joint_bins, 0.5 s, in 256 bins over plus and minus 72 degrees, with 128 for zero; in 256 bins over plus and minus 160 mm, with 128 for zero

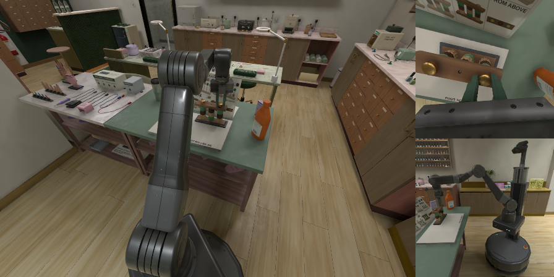R joints 42 51 42 0 88 171, 503 -494 150, 0 0 -100, -55 -84 0, 24. Torso joints 236. Base. Head -32 43. Camera -98 -45 594, 62 -38 -68, -52 -85 0

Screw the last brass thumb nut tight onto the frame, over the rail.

128 128 128 128 128 125 90 128 128 128 128 128 128
